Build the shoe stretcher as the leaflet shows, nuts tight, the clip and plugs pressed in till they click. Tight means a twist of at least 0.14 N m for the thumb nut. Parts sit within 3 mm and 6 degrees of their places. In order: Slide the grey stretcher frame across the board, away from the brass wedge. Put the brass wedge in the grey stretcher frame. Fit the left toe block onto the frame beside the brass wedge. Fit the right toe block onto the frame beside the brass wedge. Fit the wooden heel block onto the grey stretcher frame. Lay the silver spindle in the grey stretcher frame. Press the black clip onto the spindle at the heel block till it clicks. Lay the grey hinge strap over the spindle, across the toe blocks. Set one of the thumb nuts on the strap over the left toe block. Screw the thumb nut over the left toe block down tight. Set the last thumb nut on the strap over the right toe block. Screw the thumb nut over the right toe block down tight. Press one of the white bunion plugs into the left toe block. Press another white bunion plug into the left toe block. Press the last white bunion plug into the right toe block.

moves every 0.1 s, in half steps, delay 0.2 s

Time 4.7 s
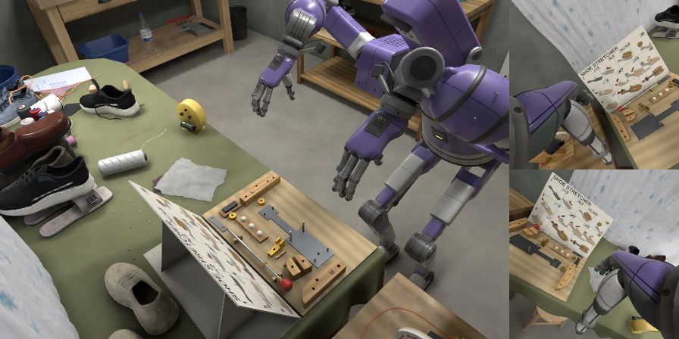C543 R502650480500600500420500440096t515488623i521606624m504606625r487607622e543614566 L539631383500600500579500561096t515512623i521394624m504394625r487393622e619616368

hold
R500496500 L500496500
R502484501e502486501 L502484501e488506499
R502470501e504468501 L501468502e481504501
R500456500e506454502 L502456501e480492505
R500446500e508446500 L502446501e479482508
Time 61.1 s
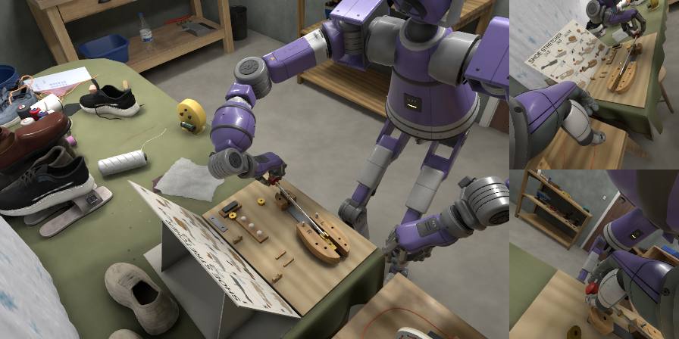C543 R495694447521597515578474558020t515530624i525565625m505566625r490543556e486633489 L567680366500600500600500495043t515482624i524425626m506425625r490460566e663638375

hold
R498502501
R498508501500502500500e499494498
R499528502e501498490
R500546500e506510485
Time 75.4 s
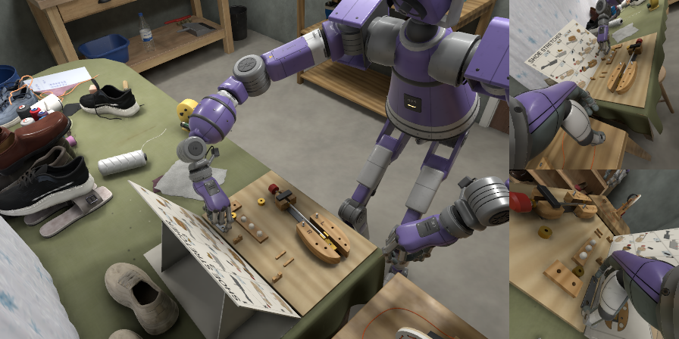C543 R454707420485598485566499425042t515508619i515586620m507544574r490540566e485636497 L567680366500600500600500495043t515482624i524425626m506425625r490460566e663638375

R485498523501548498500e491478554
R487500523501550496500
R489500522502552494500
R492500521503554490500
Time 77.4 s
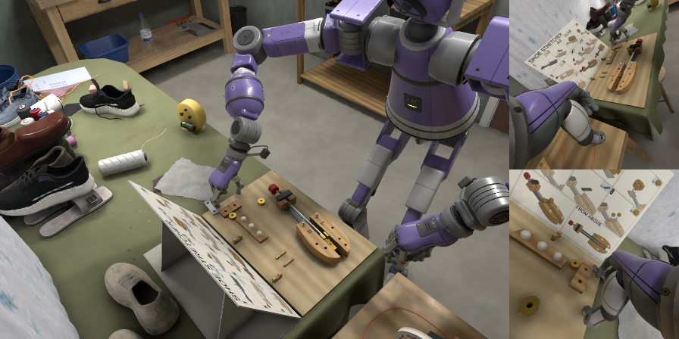C543 R461707442499600499422499437042t515508618i515586620m507544574r490540566e485627526 L567680366500600500600500495043t515482624i524425626m506425625r490460566e663638375

R538500519502512501500i500501500
R539502518502510499500
R537500517501508498500
R533500516500508500500
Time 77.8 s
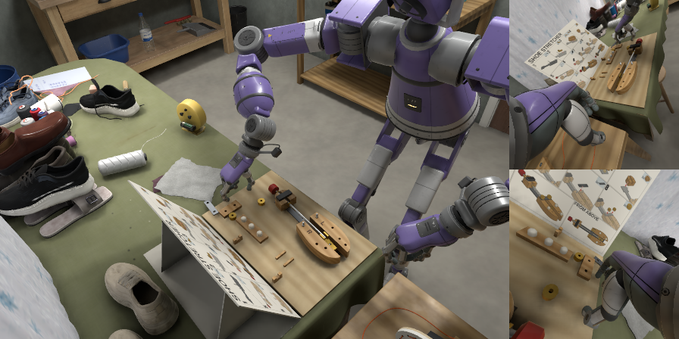C543 R469707447498600499416498446042t515508618i515586620m507544574r490540566e486628529 L567680366500600500600500495043t515482624i524425626m506425625r490460566e663638375

R520500510500506500500
Rt500498503i500503504
Rt500494506i500506505
Rt500495506i500505505
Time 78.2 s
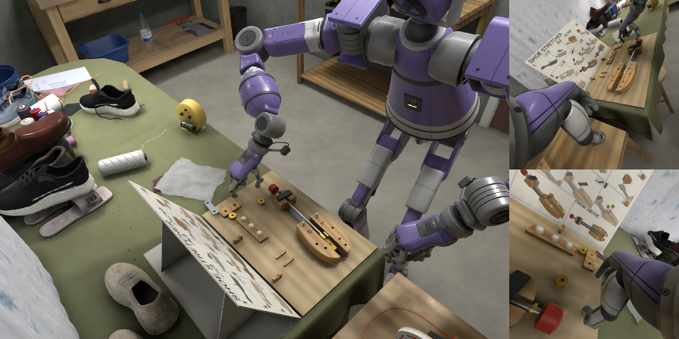C543 R475707449499600499413499451042t515508618i515587620m507544574r490540566e486629531 L567680366500600500600500495043t515482624i524425626m506425625r490460566e663638375

hold
Rt501496501
Rt502495500
Rt502494500
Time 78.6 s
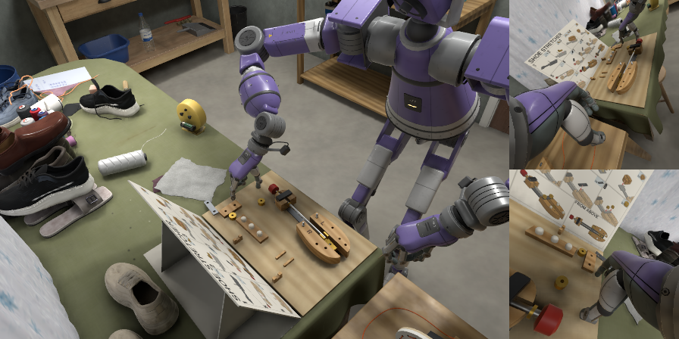C543 R474707449499600500413499451048t515505625i515593626m507544574r490540566e486629531 L567680366500600500600500495043t515482624i524425626m506425625r490460566e663638375

Rt500493499
R504502501
R504490501t499495499e498490501
R502476501
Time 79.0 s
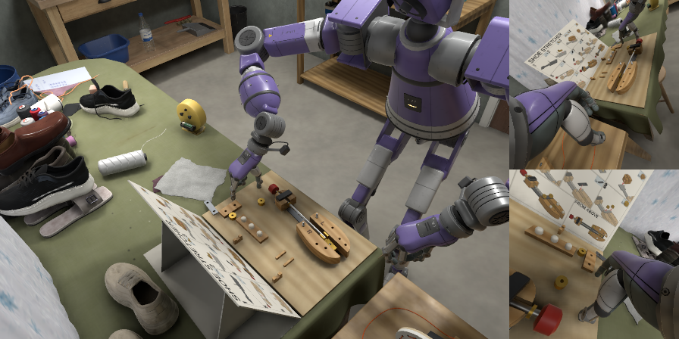C543 R474707449499600500413499451052t516501624i515593626m507544574r490540566e486628531 L567680366500600500600500495043t515482624i524425626m506425625r490460566e663638375

R498476499t499502500
hold
hold
hold
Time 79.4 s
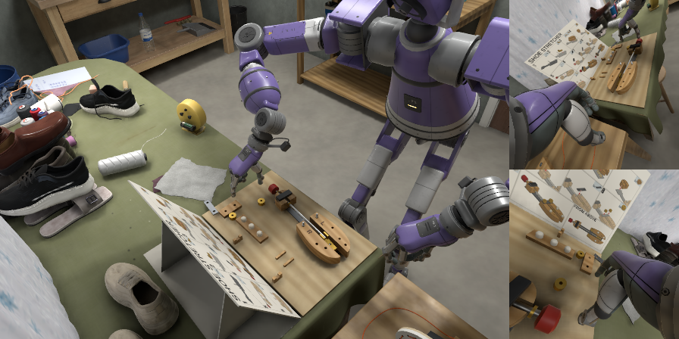C543 R475703449499600500413499450054t515499624i515593626m507544574r490540566e486627531 L567680366500600500600500495043t515482624i524425626m506425625r490460566e663639375

R494480498t500504500
R485464494t500507495i500494494
R471468485t501512488i501490489
R462490479499500502500t501512484i501489484
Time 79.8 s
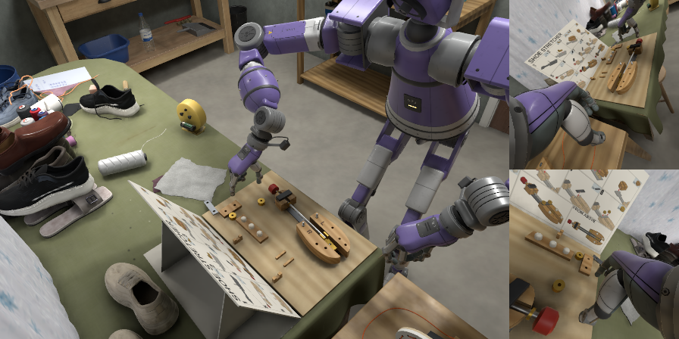C543 R473700449499600499413499450048t515504623i515590625m507544574r490540566e486625532 L567680366500600500600500495043t515482624i524425626m506425625r490460566e663639375

R459502476499498502500t501510487i501490487
R457508475t501511493i501490493
R455510474t500509498i501490498
R455510476498500501500t500504500i501495500e493500473
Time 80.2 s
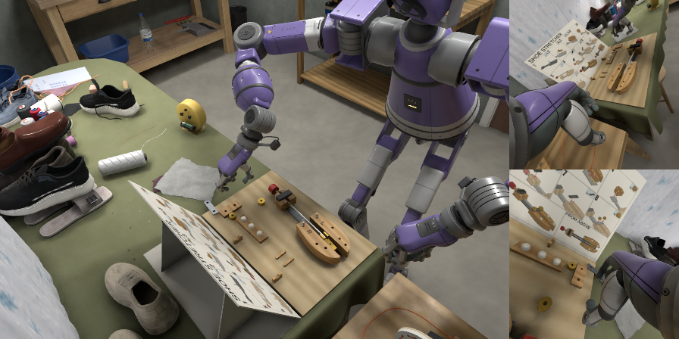C543 R466699445498600499413498450028t516517608i516577609m507544574r490540566e485625530 L567680366500600500600500495043t515482624i524425626m506425625r490460566e663639375

R457508477i501495500
R457506477
R457508475499498502500t500500499
R459510476t501503500
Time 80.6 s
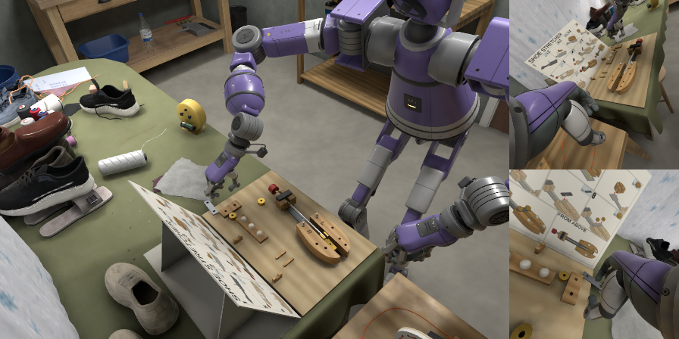C543 R457701440498600499414498450018t517523607i517569608m507544574r490540566e484625524 L567680366500600500600500495043t515482624i524425626m506425625r490460566e663639375

R466518482499500502500t500501499i500498499
R477524487t500503499i500496498m500500498r500500498
R487520494499500502500t500499500i499500500m500499500r500501500
Rt500502500i500499500r500500499
